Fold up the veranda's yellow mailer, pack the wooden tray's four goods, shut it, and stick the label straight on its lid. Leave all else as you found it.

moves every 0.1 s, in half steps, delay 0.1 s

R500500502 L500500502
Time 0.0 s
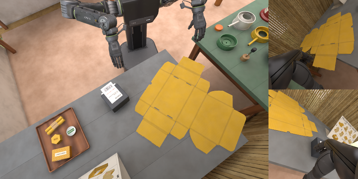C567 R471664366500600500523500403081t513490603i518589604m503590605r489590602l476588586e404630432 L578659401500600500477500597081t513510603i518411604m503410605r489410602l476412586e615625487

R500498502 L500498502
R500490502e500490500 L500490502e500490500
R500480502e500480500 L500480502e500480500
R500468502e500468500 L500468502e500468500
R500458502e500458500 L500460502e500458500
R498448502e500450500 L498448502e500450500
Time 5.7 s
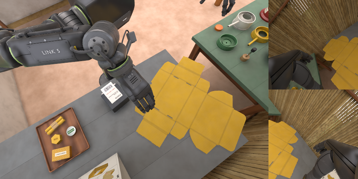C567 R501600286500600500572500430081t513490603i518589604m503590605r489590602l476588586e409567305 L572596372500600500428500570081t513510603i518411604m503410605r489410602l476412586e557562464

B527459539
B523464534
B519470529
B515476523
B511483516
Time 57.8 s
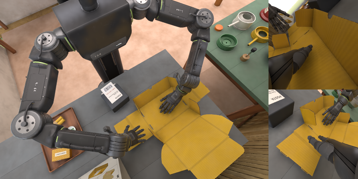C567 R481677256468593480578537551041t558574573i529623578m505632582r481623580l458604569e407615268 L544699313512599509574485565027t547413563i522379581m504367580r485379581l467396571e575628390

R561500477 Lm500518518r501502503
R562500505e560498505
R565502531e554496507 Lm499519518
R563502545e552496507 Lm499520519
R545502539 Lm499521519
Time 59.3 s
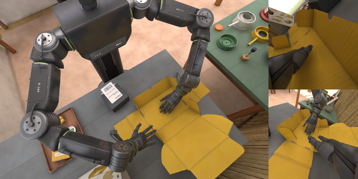C567 R492667261481597518593512535041t558574573i529623578m505632582r481623580l458604569e412617269 L543698312511599508574486565025t547413563i522382583m504369583r485379583l467396571e575628390

R541506555556546479500 Lm499527521r500501501
R551510557554546479500 Lm499527522r500502503
R559512559554544479500 Li500500501m499528522
R565514559552542481500 Li500499499r500501501
R567516555546538483500 Li499500500m500528521r500498497
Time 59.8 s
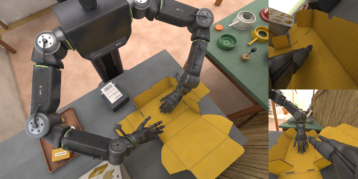C567 R503668275508582557599489502041t558574573i529623578m505632582r481623580l458604569e407628271 L543698312511599508575486565025t547413563i522381584m504370584r486380584l467396571e575628390

R559522537532528487500e516542514 Li500502502m500529521
R550530513518516492500 Li500499498
R540548479508508496500 Lm500529521r499497496
R535560457 Li500498497m500528521
R523550462 Li500498497
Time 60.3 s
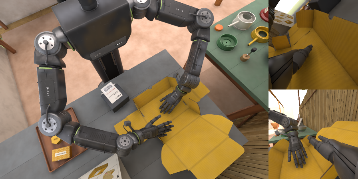C567 R514674278523568569597483484041t558574573i529623578m505632582r481623580l458604569e412637274 L543698312511599508575486565025t547413563i522382584m504371585r485379584l467396571e575628389

Li500498496r500500499
R504510494498500500500 Li500498496
Li500498496m499528521r500499498
Li501498495
R500504500 Lr500498497
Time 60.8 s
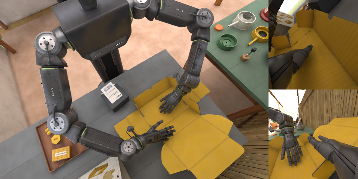C567 R516678275523568569597483484041t558574573i529623578m505632582r481623580l458604569e418640276 L543698312511599508575486565025t547413563i522381583m504370584r485380584l467396571e575628390

R490512508500498498500
R478518520498498492500 Li500500501r500498497
R469518529496494480500 Li500499501r500498496
R465514537493488468500 Li499500502m500527521r500498496
R461520547489486462500 Lr500498496
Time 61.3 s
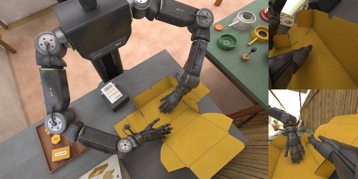C567 R513680278527568568596475487041t558574573i529623578m505632582r481623580l459606567e413643277 L543698312511599508575486565026t547413563i523378580m504370584r485379583l467396571e575628390

R459528555487484462500l499498502e447550533 Li500501501r500498496
R457542561485486464500l499497503e447548537 Lr500499495
R459550561483488470500l498497503 L506514508r500498495
R471544545488492482500l497497503 L506480506r500500498
R485530524 L508442508r500502503
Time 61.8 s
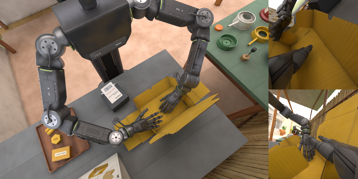C567 R504685289540569561586449502041t558574573i529623578m505632582r481623580l461604569e402652284 L543698313512599509574486565026t547413563i523379581m502370584r485378579l467396571e575628389

R496516508504498500500l496498501 L512424518504502498500r500501503
Rl496498501 L513426532494504508500m501517509r500502503
Rl495497501 L513440548484506520500m500488492r500499500
Rl495497501 L517454558477506528500m500479486
Rl495496501 L517470566473506533500m500480486
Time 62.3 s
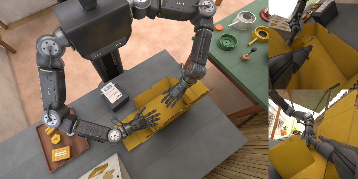C567 R503687290541569560584446504041t558574573i529623578m505632582r481623580l460605568e399654285 L545684319506600504577492564016t547413563i523379581m504390601r485378582l467396571e577622398

L514478570473508535500m500490492
Rl496497501 L510488576477508538500m500493493
Rl496498500 L506496580479508538500
Rl496498499 L500506584485508542500m500497496
Rl496498499 L498512588491510544500
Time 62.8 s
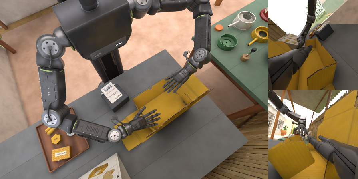C567 R503687291541569560584446504041t558574573i529623578m505632582r481623580l458604568e399654285 L546680334480597487578524558025t547413563i523379581m504372587r485378582l467396571e575619419

Rl496499498 L494520592497512544500
Rl497499498 L492526588499512542500
Rl497499498 L493520562499508530500
Rl497499499
Rl497499499
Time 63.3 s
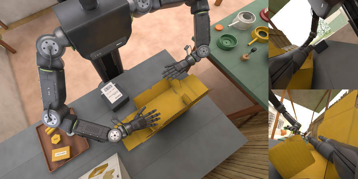C567 R503687291541569560584446504041t558574573i529623578m505632582r481624580l458606566e399654285 L544683351452587486572547551025t547413563i523379581m504371585r485378582l467396571e572617427

Rl497498499 L500502502
Rl497498499 L500502500502500500500
Rl497498499
Rl497498499
Rl497498499 L500504498
Rl497498499 L506518484502498502500
Rl498498499 L515534470502496504500
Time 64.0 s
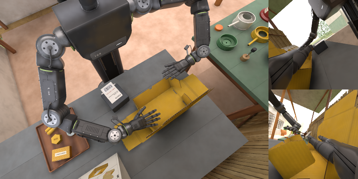C567 R503687291541569560584446504041t558574573i529623578m505632582r481624580l458606565e399655286 L544684352451586487571548551025t547413563i523379581m504371585r485378582l467396571e572617427

L523534454504496506500e509534454
Rl498498501 L529526447508494508500e509534446
L529522445510492510500e507536444
R500508500502500502500l498498503 L527526447514490512500l499501501e505536442
R500516498490498498500l499497504 L521528452522488514500
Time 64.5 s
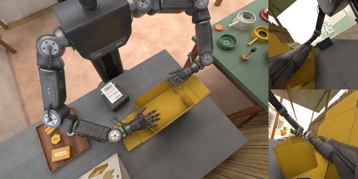C567 R503687291540568561585447503041t557574572i529623578m505632582r481624580l457607563e400655286 L549689342447584488566550556025t547413563i523379581m504371585r485378582l467395570e574624418

R500524494478496494500l499497505 L517524462526488515500
R500530492470494491500l499497505 L508518478520492510500
R502532492468494491500t502498501l499497505 L504510490
R502530498478496496500t503497502l498496505 L506482500504500500500e500498510
Rt504496502l498496505 L518454504500502492500m500500501
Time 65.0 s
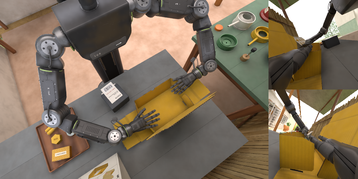C567 R503690287543576548581444517038t555577571i529623578m505632582r481624579l459606566e400655286 L552691336441580495559548566025t547413563i523379581m504371585r485378582l467397572e574629409

Rt504496502l498495506 L544440509492504482500
Rt501499500 L568444511487508470500
Rt499500500l497494506 L584460514485510462500
Rl497494506 L590472516485510458500l500499498
R500512500506500504500t499501500 L592478516487510456500
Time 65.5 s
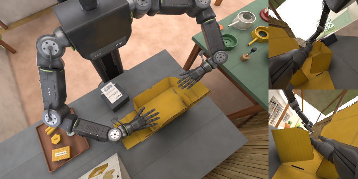C567 R504691288545578544580443520042t558573573i529623578m505632582r481624579l460604569e399656286 L565681338457590491570540559025t547413563i523379581m504371586r485378582l466397572e575623415

L588484516493510456500m500500499
Rl496496504 L580492512501508456500l500499499e504474500
L568500509511504456500
L554508505519502456500
L540514501525500459500l499499498
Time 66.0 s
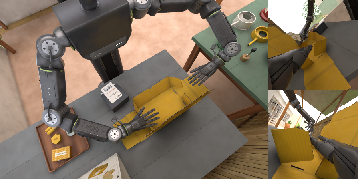C567 R504691288545578544580443520041t558574573i529623578m505632582r481624579l459604569e399655286 L583679341487599492583515554025t547413563i523379581m504371585r485378582l467396571e575618416

L522520494527500459500
L504522488527500461500
L478524478525500463500l500499499
L457524467521500468500
L443520459512500478500
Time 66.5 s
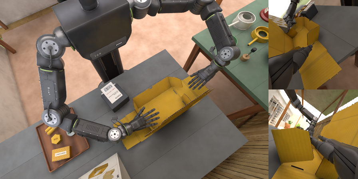C567 R504691288545578543580443520041t558574573i529623578m505632582r481624579l459604569e399655286 L586683340517598511582480554025t547413563i523379581m504371585r485378582l466397572e576617412

L437512457l500499498
L433506455
L433504455
L451502469l500499499
L480502488
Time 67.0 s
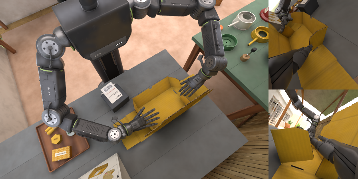C567 R504691288545578543580443520041t558574573i529623578m505632582r481624579l459604569e399655286 L573685331524596515580472553025t547413563i523379581m504371585r485378582l467397572e577619406

Rl496495504 L528502519r500500499
L569502544l500499498
L597502562r500501500
L607502568r500500501e497484538
L608504570l499499499e497486530
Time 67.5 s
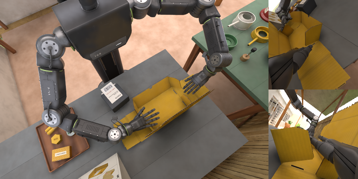C567 R504691288545578543580443520041t558574573i529623578m505632582r481624579l458603570e399655286 L583685337523596515580473553025t547413563i523379581m504371585r485379582l467397572e576619409

L607506568e498490522
Rl497497503 L607510568r500500499e498498512
L605516566r500500499l500499499e500502500
Rl498497503 L597534562
L583550554r500501500
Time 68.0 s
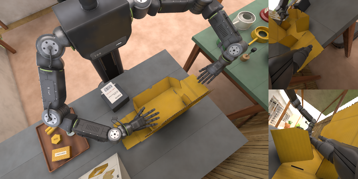C567 R504691288545578543580443520041t558574573i529623578m505632582r481624579l458604568e399655286 L606687352523596514580473553025t547413563i523379581m504371585r485380584l466396570e576617413

L555544535r500501500
L528524517r500498497
L508508504
hold
Rl497497502
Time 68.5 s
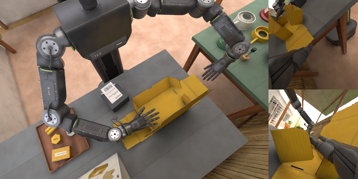C567 R504691288545578543580443520041t558574573i529623578m505632582r481624579l459604569e399655286 L615693359523596515580473553025t547413563i523379581m504371585r486381586l466395570e576620410

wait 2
Rl497496503 L500502496
Rl497496503 L500502494
Rl497496502
Rl497496501
Rl496497501
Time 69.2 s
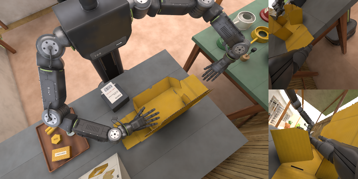C567 R504691288545578543580443520041t558574573i529623578m505632582r481624579l459604569e399655286 L615693358523596515580472553025t547413563i523379581m504371585r486381586l466395570e576620409

Rl496497500
Rl497497502
hold
Rl499498503
Ll500501501
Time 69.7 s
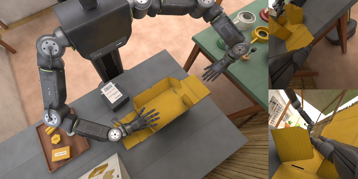C567 R504691288545578544580443520041t558574573i529623578m505632582r481624579l457603567e399655286 L615693358523596515580472553025t547413563i523379581m504371585r486381585l466395570e576620409

Rl499497504 Lt501500500
Rl499496505 Lt505503502i502499499m500499500r499497496
Rl499496506 Lt508507505i504498498m501498498r498496495l498500499
R500512500l499496506 Lt508509506i505498497m501498497r496495494l495500499
Rl499496505 Lt506508506i504499498r496496494l493500498
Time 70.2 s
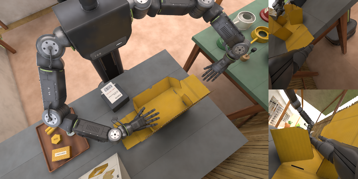C567 R504691288545578544580443520041t558574573i529623578m505632582r481624579l458604568e399655286 L615693358523596515580472553030t551416565i525378580m504369584r485380584l466396571e576620409

Lt502504503
Lt502504503
Rl496496503
L496500498t502503501
R498520500l496497502 L466476489496502506500t501502501
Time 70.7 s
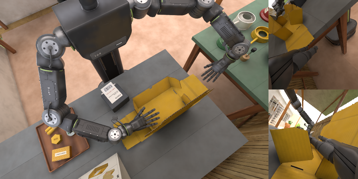C567 R504691288545578543580443520041t558574573i529623578m505632582r481624579l460604569e399655286 L615693358523596515580472553038t557425572i528378579m505371586r481378582l459396569e576620409

R498524500l495497502 L426448478492506514500
L385444471490506520500
R500524502l495496503 L357458469490504520500
Rl496494505 L345480469492502518500
R500520500l496493506 L345490471492500514500
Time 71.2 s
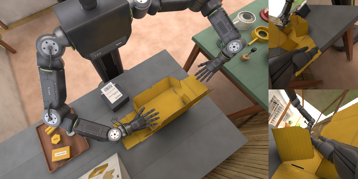C567 R504691288545578543579443521041t558574573i529623578m505632582r481624579l459606566e399656287 L598685354516598509584482552040t557426573i529378579m505371586r481378582l459396569e575616418

L363496469
L387498468498500508500
Rl495493505 L413500462
L437502457500500504500
L461502465
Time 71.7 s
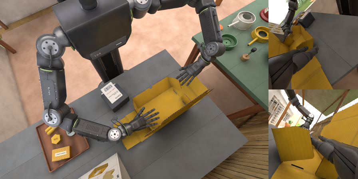C567 R504691288546578542579442521041t558574573i529623578m505632582r481624579l459605567e399656287 L570684347510599506585488552040t558427573i529378579m505371586r481378582l459396569e574615422

Rl496494505 L484502480m500497496
Rl496494504 L528502505m500496495
Rl496494504 L571502526m500496494
Rl496495504 L575500528500498506500m500498497e500488508
Rl495495503 L550496513500494512500m500500499
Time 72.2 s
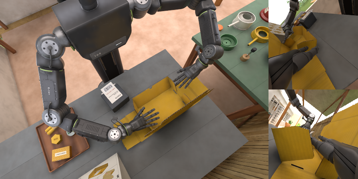C567 R504691288546578542579442521041t558574573i529623578m505632582r481624579l458605567e399656287 L570684345509599506585489552041t558427573i529378579m505368582r481378582l459396569e574616420

Rl495495503 L518492494501490524500
Rl495496503 L504488482503484534500
Rl496496502 L499488476503482542500
L497488474503482546500m500498497
L495490472501482546500
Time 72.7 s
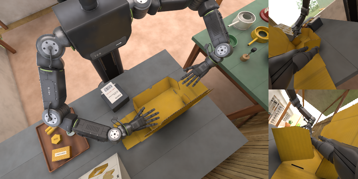C567 R504691288546578542579443521041t558574573i529623578m505632582r481624579l458606566e399656286 L575681345489599506581505559040t557427573i529378579m505370585r481378582l459396569e575617418

Rl496496503 L493492470501480546500
Rl496496503 L483496464503480546500
Rl496496503 L471500457503480546500
Rl496496503 L457502449503482546500
Rl496496503 L445502443503482546500
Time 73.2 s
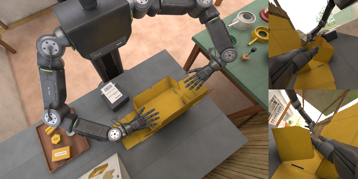C567 R504691288546578542579443521041t558574573i529623578m505632582r481624579l458606566e399656286 L571679338455589504565530570040t557427573i529378579m505370585r481378582l459396569e576622410

Rl496496502 L435502439503480546500
L429504436503480544500
L437504445501484538500
Rl496496503 L451506457499488528500e486542488
L471514473500492516500e486540496
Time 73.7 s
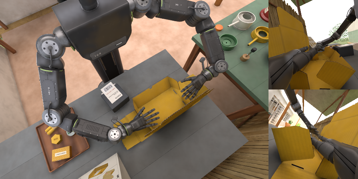C567 R504691288546578542579443521041t558574573i529623578m505632582r481624579l458606565e399656286 L557679325428570497542547578040t558427573i529378579m505370585r481378582l459396569e574630404

L484528488500496508500e484540498
Rl497496503 L494544496e484540492
R500518500l497496503 L498556498e480544488
R502484498l497496503 L500546498
R502442492l496496503 L502528498
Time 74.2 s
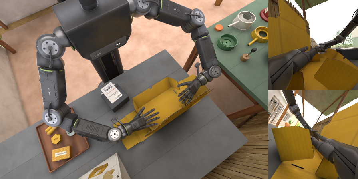C567 R504691288546578542579443521041t558574573i529623578m505632582r481624579l458606565e399656287 L553685322423564495536550579040t558427573i529378579m505370585r481378582l459396569e571639402

R486418480502498514500e481440460 Ll498502503
R459418465488494522500l501501499e467416451 Ll494503504
R427436452471488535500l503502498 Ll492505505
R403452444459484545500l503503498 Ll492507508
R395464444451482553500 Ll491507508
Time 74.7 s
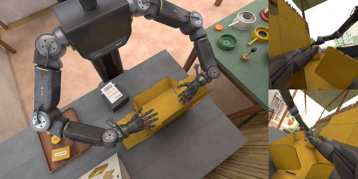C567 R497678283534585539585454526041t558574573i529623578m505632582r481624579l457602571e394643279 L554686322425565492537552577040t558427573i529378579m505370585r481378582l464391564e570641402

R395474450449480555500l501502498 Ll491508508
R407490470449480557500 Ll491509508
R420504496449480557500 Ll492509508
R435522535451480553500 Ll493509508
R447534567455482547500e508474490 Ll492508507
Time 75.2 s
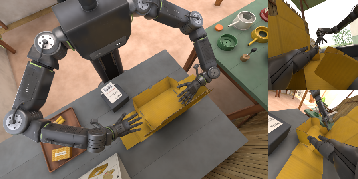C567 R475674274494600505588503547041t558574573i529623578m505632582r481624579l459604569e387625274 L553686322425566492537552577040t558427573i529378579m505370585r481378582l461395568e570641402

R472532573469488531500e518492492
R503518564484494518500e530500491 L498516502
R545508549e560512487 Ll491510508
R577504542e586498480
R571502530e574488482 Ll491510508
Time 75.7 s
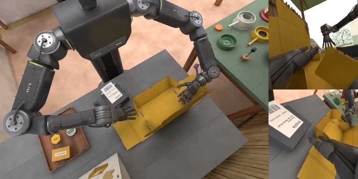C567 R470678286472595483581533549041t558574573i529623578m505632582r481624579l459604569e392623272 L554686321425566491537552577040t558427573i529378579m505370585r481378581l460395568e570641402

hold
R488492488
R445484465 Ll491510508
R439476469510504494500
R458474491522510486500 Ll491510508
